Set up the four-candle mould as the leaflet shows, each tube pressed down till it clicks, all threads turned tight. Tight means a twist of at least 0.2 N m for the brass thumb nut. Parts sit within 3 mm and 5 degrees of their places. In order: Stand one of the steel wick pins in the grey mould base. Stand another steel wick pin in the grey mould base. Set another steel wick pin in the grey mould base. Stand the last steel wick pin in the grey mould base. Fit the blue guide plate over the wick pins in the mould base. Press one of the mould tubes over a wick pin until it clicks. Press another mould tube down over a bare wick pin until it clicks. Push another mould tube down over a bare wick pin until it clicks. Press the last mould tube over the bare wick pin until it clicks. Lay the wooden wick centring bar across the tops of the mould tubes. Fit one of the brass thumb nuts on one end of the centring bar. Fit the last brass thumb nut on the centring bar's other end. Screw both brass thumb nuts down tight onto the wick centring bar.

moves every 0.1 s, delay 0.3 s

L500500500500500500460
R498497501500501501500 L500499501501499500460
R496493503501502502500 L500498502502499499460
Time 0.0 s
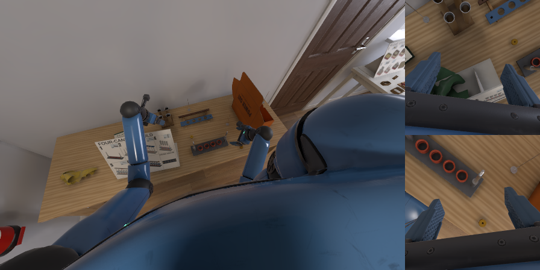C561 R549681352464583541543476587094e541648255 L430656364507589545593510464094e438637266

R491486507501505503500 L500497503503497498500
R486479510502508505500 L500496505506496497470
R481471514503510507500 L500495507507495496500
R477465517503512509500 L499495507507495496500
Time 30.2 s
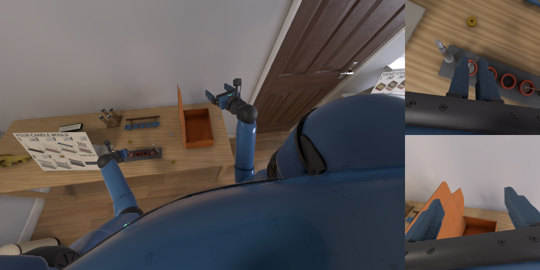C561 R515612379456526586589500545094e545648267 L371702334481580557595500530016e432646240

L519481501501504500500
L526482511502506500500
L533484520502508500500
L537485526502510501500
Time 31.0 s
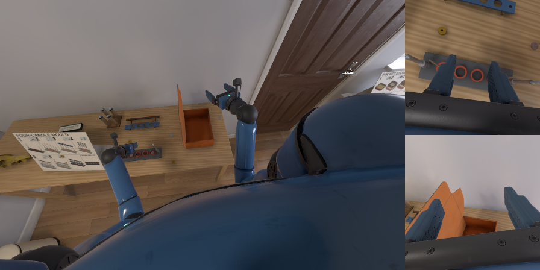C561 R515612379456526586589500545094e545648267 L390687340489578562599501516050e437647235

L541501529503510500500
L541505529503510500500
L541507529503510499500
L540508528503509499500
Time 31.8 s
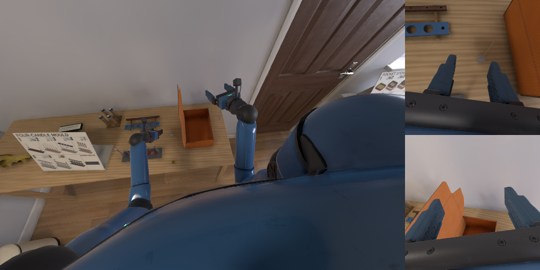C561 R515612379456526586589500545094e545648267 L426688366510572568599501485050e439645247

L506501503
L501500501
hold
hold
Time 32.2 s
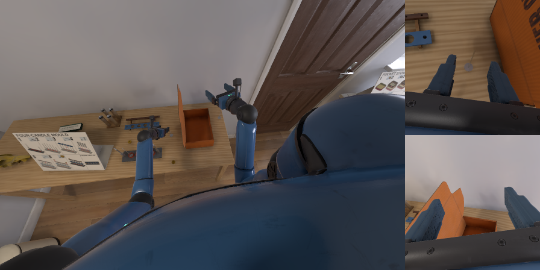C561 R515612379456526586589500545094e545648267 L434690372515571569598501479050e440643253

L500504502500500500480
L501510505
L503517508
L504522510
L503524511
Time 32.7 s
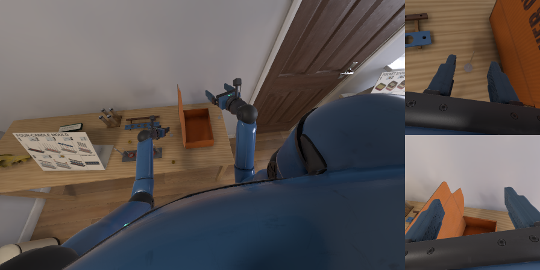C561 R515612379456526586589500545094e545648268 L434691372515571569598500479050e440643253

L502521511
L502518509
L502515508
L501510506
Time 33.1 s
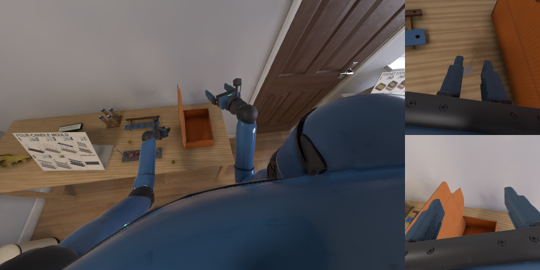C561 R515612379456526586589500545094e545648267 L435700377515571569598500479030e439641259

L501506503
hold
L500500500
hold
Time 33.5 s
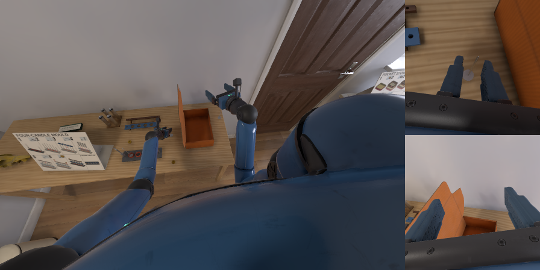C561 R515612379456526586589500545094e545648267 L436706381515571569598500479030e439638266

hold
L500500500500500500470
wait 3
L500499500
hold
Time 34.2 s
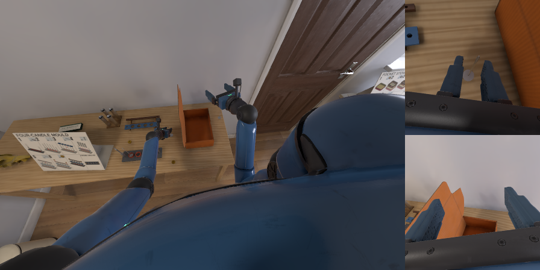C561 R515612379456526586589500545094e545648267 L436708381515571569598500479030e439637266

hold
hold
hold
hold
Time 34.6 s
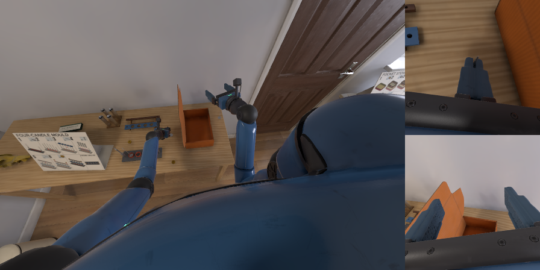C561 R515612379456526586589500545094e545648267 L436707381515571569598500479002e439637266

L500497500
L500493499
L498487497500499500500
L494483495
L486480489500497500500
L478478483500494500500
L470481476500492500500
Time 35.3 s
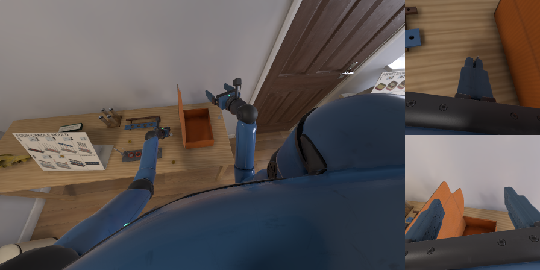C561 R515612379456526586589500545094e545648267 L436704380514571569598500479002e439638264

L463485471501491499500
L459491468501489500500
L457495467500488500500
L457498466500488500500
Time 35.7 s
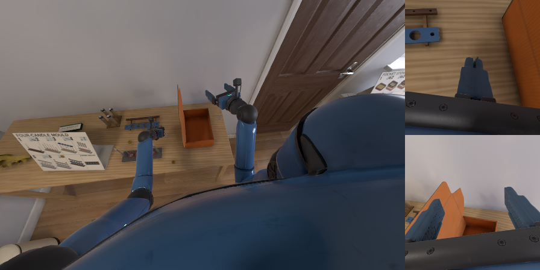C561 R515612379456526586589500545094e545648267 L427695373509571570599500487002e438642255

L457500466500488500500
L456501466499487500500
L457501466499487500500
L462501469500488501500
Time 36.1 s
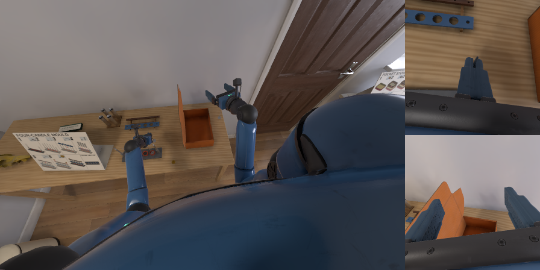C561 R515612379456526586589500545094e545648268 L408692358497570571600500504002e438646242

L467500474500489501500
L476500482500492500500
L486500489500496500500
L493500495500498500500
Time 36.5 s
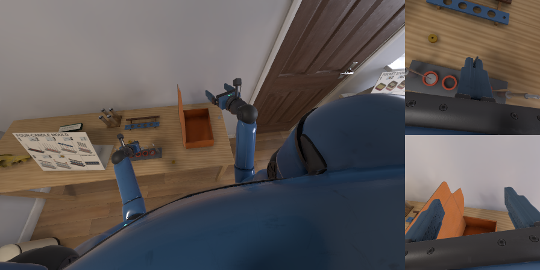C561 R515612379456526586589500545094e545648267 L390693344484571569597500523002e439647234

L498500499
hold
hold
L500503500
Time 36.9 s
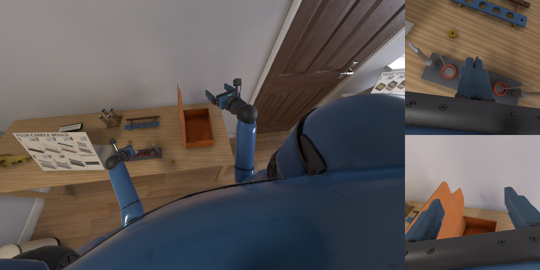C561 R515612379456526586589500545094e545648267 L383693338479571567595500530002e440648232

L500506500
L500511500
L500515500
L500515500
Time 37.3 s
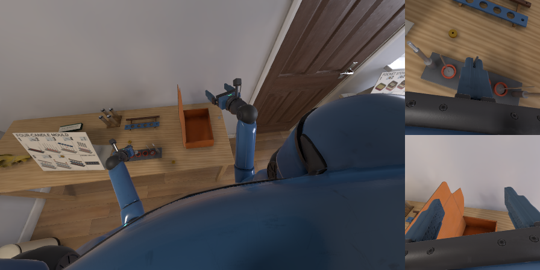C561 R515612379456526586589500545094e545648268 L383694338479571567595500531002e439648232

L500513500
L500511499
L501509499
L500506500
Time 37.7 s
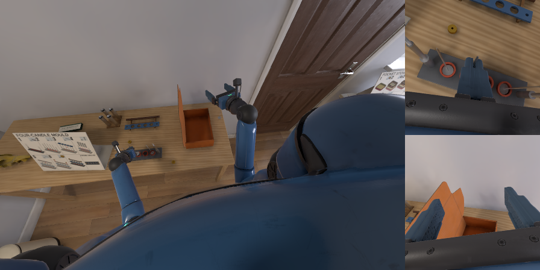C561 R515612379456526586589500545094e545648267 L383700338479571567595500530002e439648232

L500504500
hold
hold
hold
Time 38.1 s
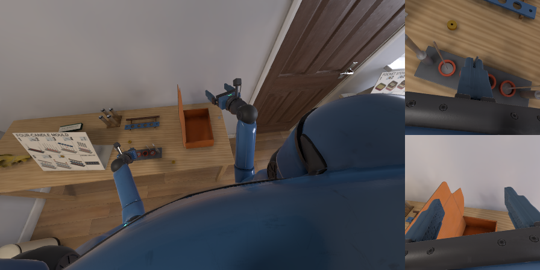C561 R515612379456526586589500545094e545648268 L383704338479571567595500530002e439647233

L500500500500500500514
hold
hold
hold
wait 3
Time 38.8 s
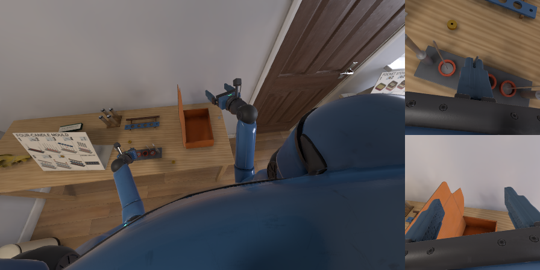C561 R515612379456526586589500545094e545648268 L383704338479571567595500530008e439647233

hold
R501504502499500500460 L501497498
R503511505498501499460 L502495496
R506520509497502498460 L503492492
R508528513495502498466 L503488489
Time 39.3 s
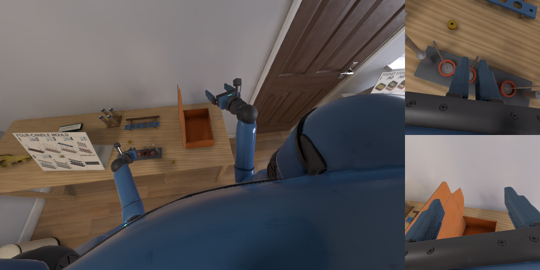C561 R515612379456526586589500545094e545648267 L383704338479571567595500530016e439647233

R511535517494502497500 L504483486
R513541520493503496500 L505479486
R513544520492503496500 L504474488
R513545520492503497500 L503470491
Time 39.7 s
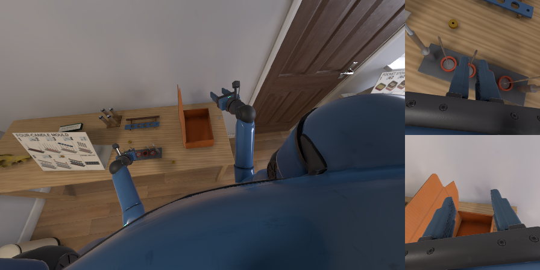C561 R518622384459532585590501543052e545648268 L384699334479571567595500530016e441648230

R513545521492503497500 L501470495
R512544521492503496500 L500473497
R512544520492503496500 L500479499
R513544520492503497500 L500487500
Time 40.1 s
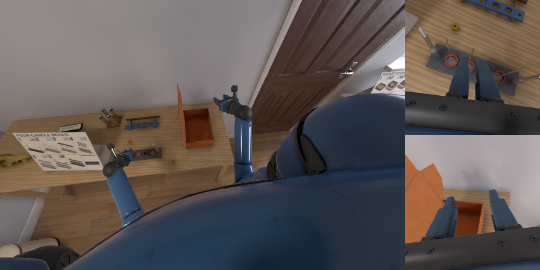C561 R523642393465544583592500539050e545648271 L386687329479571567595500531016e444648224

R513544520491503497500 L500494501
R513544520491503497500
R513543520492502497500 L501499500
R512542519492502497500
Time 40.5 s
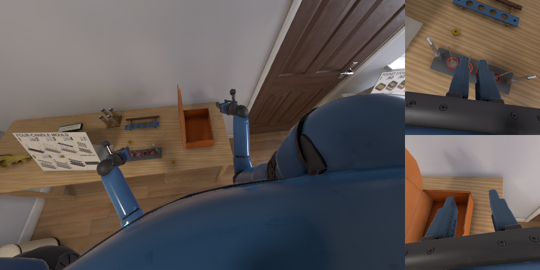C561 R529662402471556578594500535050e545647278 L386679328479571567595500531016e444648224

R510537516493502497500 L500500500
R509531513494502498500
R507521509496502498500
R504512505498501499500
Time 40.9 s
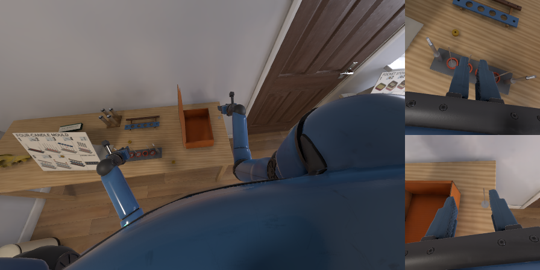C561 R534681411476566571595500532050e545645289 L386679328479571567595500530016e444648224

R501505502
hold
hold
R500504502500500500480
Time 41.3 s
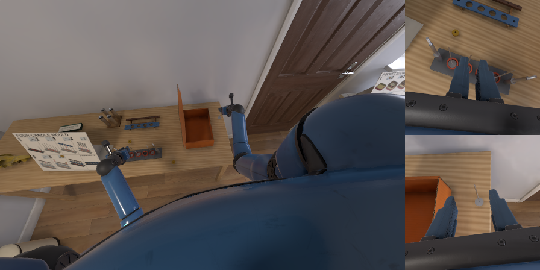C561 R537690415478570568595500530050e546643295 L386679329479571567595500530016e444648224

R499510505
R499517510
R498522513
R498523513
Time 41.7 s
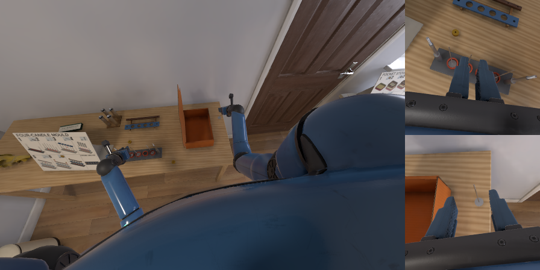C561 R536691416478570568595500530050e546642297 L386679329479571567595500530016e444648225

R497521512
R497518510
R498515508
R498510505
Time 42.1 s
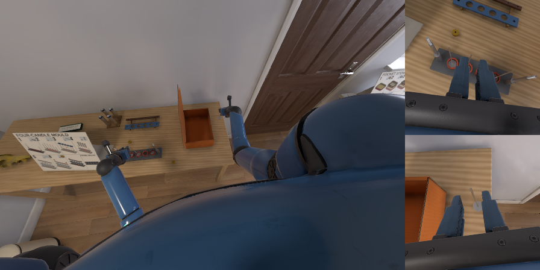C561 R536701421478570568595500530030e546639303 L386679329479571567595500530016e444648224

R498506503
hold
R500501500
hold
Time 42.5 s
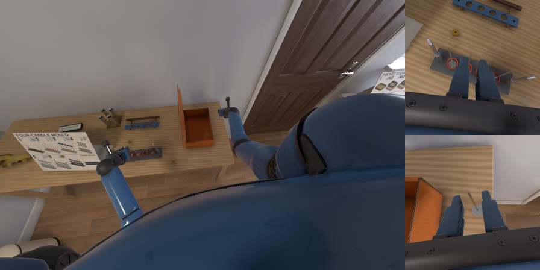C561 R535707424478570568595500530030e546636310 L386679329479571567595500530016e444648224

hold
R500499500500500500470
hold
hold
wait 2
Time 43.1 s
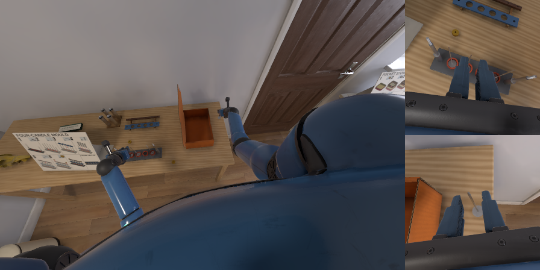C561 R534707425478570568595500530030e546635311 L386679329479571567595500530016e444648225

hold
hold
hold
hold
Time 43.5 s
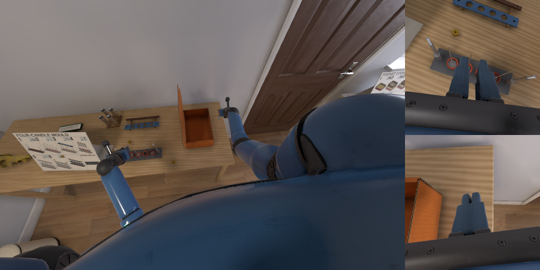C561 R534707425478570568595500530002e546635311 L386679329479571567595500530016e444648224

hold
R501497500
R500492500
R499486498
R498479496501500500500
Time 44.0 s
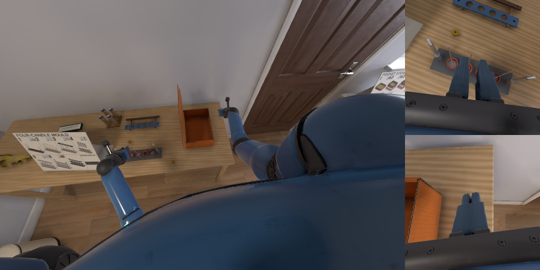C561 R534707425478570568595500530002e546635311 L386679329479571567595500530016e444648224

R495470492504499501500
R492463486506498502500
R489457481508498503500
R486454478510498503500
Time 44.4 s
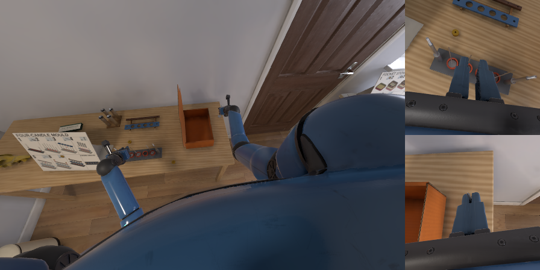C561 R534700424478569568595500530002e545637307 L386679329479571567595500530016e444648224

R485453476511498504500
R485453476511498504500
R484453475510497504500
R484452476510497504500
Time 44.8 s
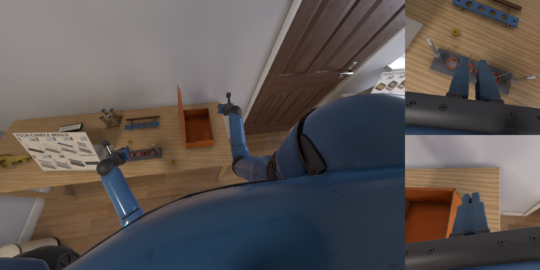C561 R529680415474559576594500533002e545644293 L386679329479571567595500530016e444648225

R485452476511497504500
R485452475511496505500
R485452475511496505500
R485452475511497504500
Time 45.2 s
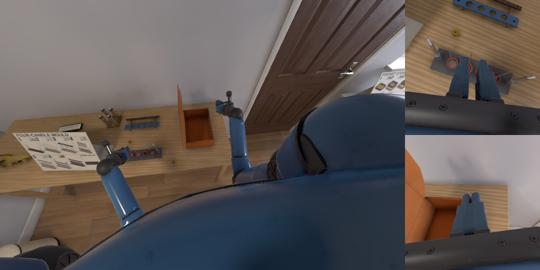C561 R522659404468545583593500536002e544647278 L386679329479571567595500530016e444648224

R484452475510496505500
R484452475510496505500
R485452475510496505500
R485453475510496505500
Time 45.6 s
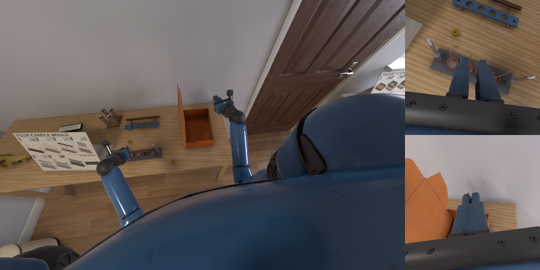C561 R516638392461529587591500541002e544648267 L386679329479571567595500530016e444648225

R487458477509496505500
R489464480508496504500
R492474486506497503500
R495484492503498502500
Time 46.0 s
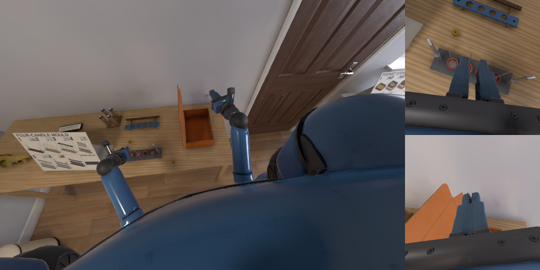C561 R509617381454513588589500546002e545648261 L386679329479571567595500530016e444648225

R497493497
R499498499501500500500
hold
hold
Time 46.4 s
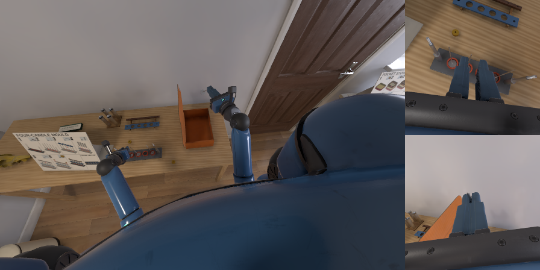C561 R506607376451505587587500550002e546648259 L386679329479571567595500530016e444648225

hold
B501505503
B502514507
R498499500 B503524512
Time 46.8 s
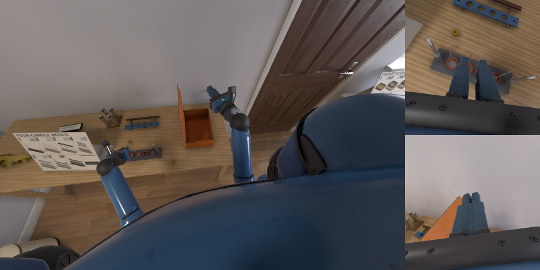C561 R506607376451505587587500549002e546648258 L386679329479571567595500530016e444648224

L496502499500500500500 B504533517
L495502498 B505541521
B505548524
B506553527
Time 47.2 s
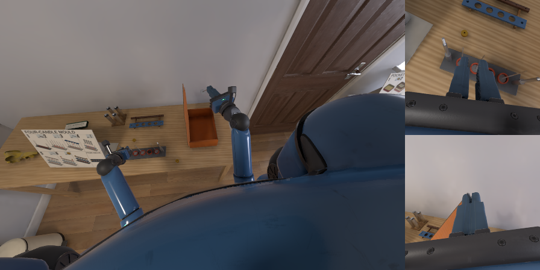C561 R506608375451505587587500550002e545648258 L385679328478571567595500531016e444648225

B506557529
B506559530
B506559531
B506558530
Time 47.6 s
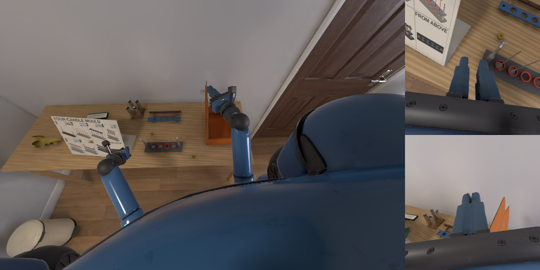C561 R506607376451505587587500549002e549648259 L386679328478571567595500531016e448648226

B506556529
B506551527
B505545524
B504538519
